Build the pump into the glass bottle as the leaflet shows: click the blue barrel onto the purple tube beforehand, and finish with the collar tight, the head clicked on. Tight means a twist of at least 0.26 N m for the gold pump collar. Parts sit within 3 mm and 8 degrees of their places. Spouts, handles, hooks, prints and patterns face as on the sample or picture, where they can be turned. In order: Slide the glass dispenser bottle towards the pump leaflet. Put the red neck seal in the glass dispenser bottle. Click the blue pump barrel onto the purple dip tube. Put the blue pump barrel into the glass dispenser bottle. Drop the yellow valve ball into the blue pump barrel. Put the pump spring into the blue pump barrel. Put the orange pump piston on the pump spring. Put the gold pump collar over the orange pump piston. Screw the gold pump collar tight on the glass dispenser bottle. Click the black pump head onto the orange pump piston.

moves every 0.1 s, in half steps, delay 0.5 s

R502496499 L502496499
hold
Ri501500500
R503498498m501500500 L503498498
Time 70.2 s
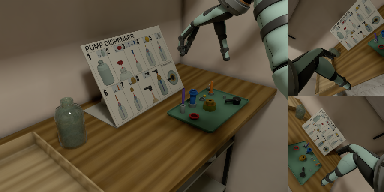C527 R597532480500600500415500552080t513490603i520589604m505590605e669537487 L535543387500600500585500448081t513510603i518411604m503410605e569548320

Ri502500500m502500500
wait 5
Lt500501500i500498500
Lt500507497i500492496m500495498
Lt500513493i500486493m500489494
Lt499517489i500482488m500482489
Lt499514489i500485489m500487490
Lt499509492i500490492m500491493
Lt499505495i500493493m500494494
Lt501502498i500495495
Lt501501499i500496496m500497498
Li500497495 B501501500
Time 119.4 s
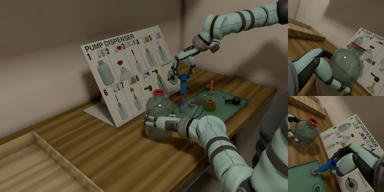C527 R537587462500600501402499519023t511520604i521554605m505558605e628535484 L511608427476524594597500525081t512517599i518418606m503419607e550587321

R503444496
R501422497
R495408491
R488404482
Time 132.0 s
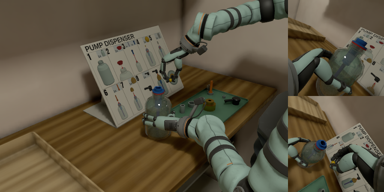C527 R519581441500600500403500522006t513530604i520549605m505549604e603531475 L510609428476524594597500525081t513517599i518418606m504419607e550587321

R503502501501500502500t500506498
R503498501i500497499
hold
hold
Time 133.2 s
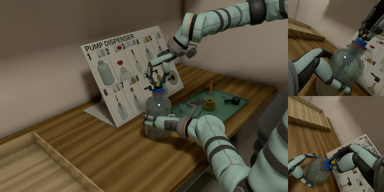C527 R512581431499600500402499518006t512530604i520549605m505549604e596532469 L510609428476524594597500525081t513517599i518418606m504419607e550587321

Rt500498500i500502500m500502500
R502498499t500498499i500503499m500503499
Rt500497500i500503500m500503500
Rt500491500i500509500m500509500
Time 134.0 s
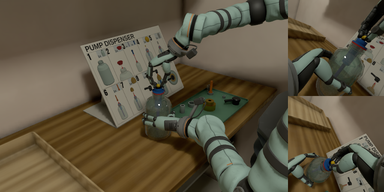C527 R512582431499600500402499518012t512527604i520551605m505552604e596532469 L510609428476524594597499525081t513517599i518418606m504419607e550587321

hold
R502496499
R505486502
R510478510
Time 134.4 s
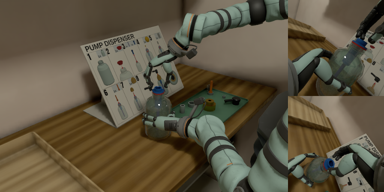C527 R512582431499600500402499518036t513515604i521564606m506564605e596532469 L510609428476524594597499525081t513517599i518418606m504419607e550587321

R527490533
R545506555
R557516569
R563520575
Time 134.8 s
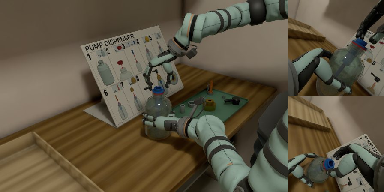C527 R512581431499600500402499518041t513513604i520566606m506566605e596532470 L510609428476524594597499525081t513517599i518418606m504419607e550587321

R562522578e575494536
R561522576
R561522576501500497500
R561522576 Lt500493503m499507500
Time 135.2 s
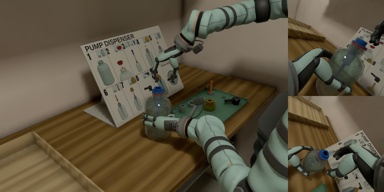C527 R520581442499600500402499518041t513513604i520566606m506566605e607532477 L510609428476524594597499525081t513517599i518418606m504419607e550587321

R561522576
R562522578
R561522576
R561522576
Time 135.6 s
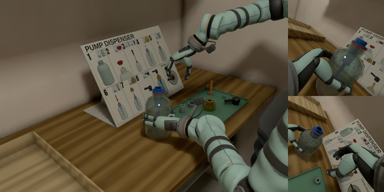C527 R532586457499600500402499518041t513513604i520566606m506566605e621531483 L510609428476524594597499525081t513517599i518418606m504419607e550587321

R561522576
R561522576
R561522576
R560522574
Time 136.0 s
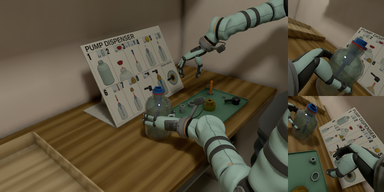C527 R548592477500600500402500518041t513513604i520566606m506566605e641529487 L510609428476524594597500525081t513517599i518418606m504419607e550587321

R560526574
R555532570
R544548554
R528558535
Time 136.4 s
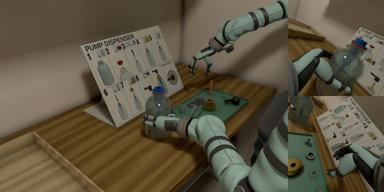C527 R561598495500600500402500518041t513513604i520566606m506566605e652525487 L511609428476524594597500525081t513517599i518418606m504419607e550587321

R514548517
R505530504
R501514497
hold
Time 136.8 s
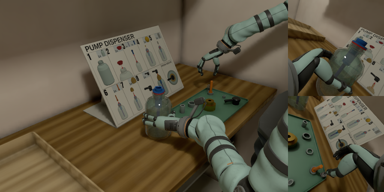C527 R572605509500600500402500518041t513513604i520566606m506566605e656525487 L511609428476524594597500525081t513517599i518418606m504419607e550587321

R501496497
hold
Rt500504500i500497500m500497500 Lt498493503
R498502497t500506500i500495500m500495500
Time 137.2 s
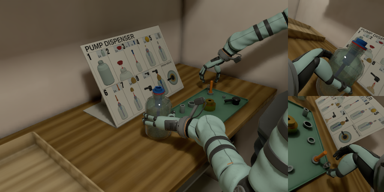C527 R575615513500600500402500518041t513513604i520566606m506566605e655532485 L510609428476524594597500525081t513517599i518418606m504419607e550587321

R495510496i500495500m500495500
R496516497t500505500i500494500m500495500
R499522498t500504500i500494500m500495500
R500520496t500504500i500494500m500495500
R501512497t500504500i500494500m500495500
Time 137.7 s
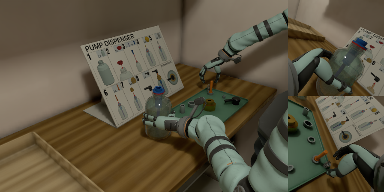C527 R575615513500600500402500518038t513514604i520564606m506565605e655533485 L510609428476524594597500525081t513517599i518418606m504419607e550587321

Rt500504500i500494500m500495500
Rt500504500i500494500m500495500
Rt500504500i500494500m500495500
Rt500505500i500494500m500494500
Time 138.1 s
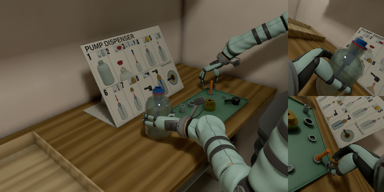C527 R575620513500600500402500518025t513520604i520557606m506558605e653537484 L510609428476524594597500525081t513516600i518418606m504419607e550587321

Rt499500500i500498500m500494500
Ri500499499m500494500
Rm500494500
Rt501508499i500495499m500499499
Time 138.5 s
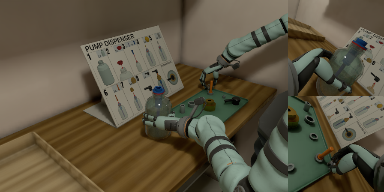C527 R575621513500600500402500518015t513524605i520551606m506553605e653537484 L511609428476524594597500525081t513516600i518418606m504418607e550587321

Rt501513497i499493498m500499498
Rt501510498i499495499m500500498
Ri499494498m499498498
Rt502509498i499493498
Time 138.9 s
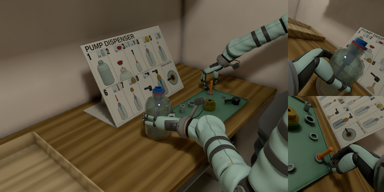C527 R575621513500600500402500518012t512523605i520549606m506547606e653537484 L511609428476524594597500525081t513516600i518418606m504418607e550587321

R498496497e495494503
Rt502510497
Rt503510497i497492497
hold
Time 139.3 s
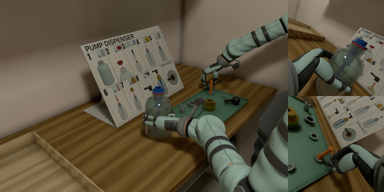C527 R575621513500600500402500518009t512526605i521548606m506547605e653537484 L511609428476524594597500525081t513516600i518418606m504418607e550587321

Ri497491497
hold
R500490496t503510497
R500480496 Lt500494502
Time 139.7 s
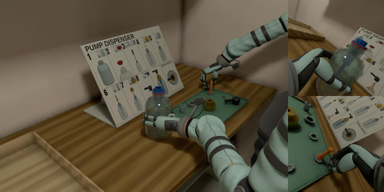C527 R574621513500600500402500518008t512526605i522548606m505546604e652537484 L510609428476524594597500525081t513516600i518418606m504418607e550587321

R498460497i498490496
R497434495t503511497
R487422480
R471422461t503512497i497490496m500498500
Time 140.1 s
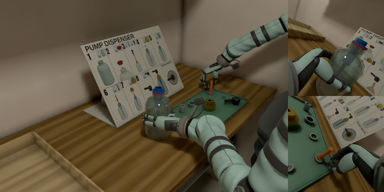C527 R574621512500600500402500518008t512526605i521548606m505546604e652536485 L510609428476524594597500525081t513516600i518418606m504418607e550587321

R459434443
R447454429i497489496
R441466423
R441468423
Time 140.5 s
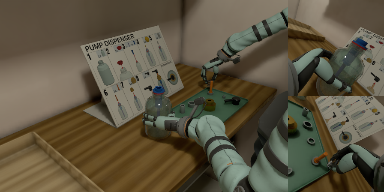C527 R574611512500600500402500518008t512526604i521548606m505546604e655527486 L511609428476524594597500525081t513516600i518418606m504418607e550587321

R443468422
R443468422
R443468422
R440468421
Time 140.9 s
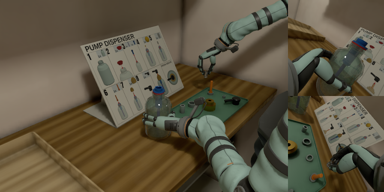C527 R564599499500600501402500518008t512526605i520548606m505546605e651523488 L510609428476524594597500525081t513516600i518418606m504418607e550587321

R442470420
R443470422
R443468422e426500486
R444468424e424496483
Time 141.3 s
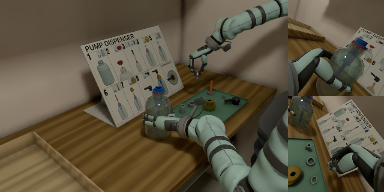C527 R551592482500600500402500518008t512526605i520548606m505546605e641526488 L510609428476524594597500525081t513516600i518418606m504418607e550587321

R444470424
R441470423
R441468423
R444468424
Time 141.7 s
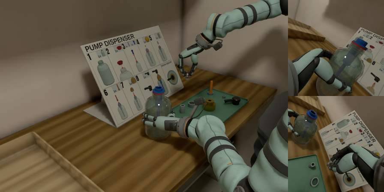C527 R537586465500600500402500518008t512526605i520548606m505546605e626527486 L510609428476524594597500525081t513516600i518418606m504418607e550587321

R447472426
R451474433m501499500
R463486450
R482504471
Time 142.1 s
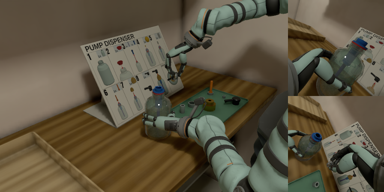C527 R526581450500600500402500518008t512526605i520548606m505546605e613527482 L510609428476524594597500525081t513516600i518418606m504418607e550587321

R496510489
R501504497
hold
hold
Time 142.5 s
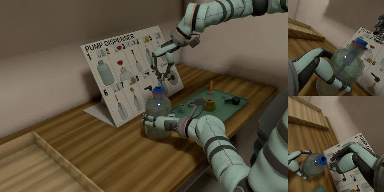C527 R513575435500600500402500518008t512526605i520548606m505546605e597525473 L510609428476524594597500525081t513516600i518418606m504418607e550587321

hold
hold
hold
R503498501
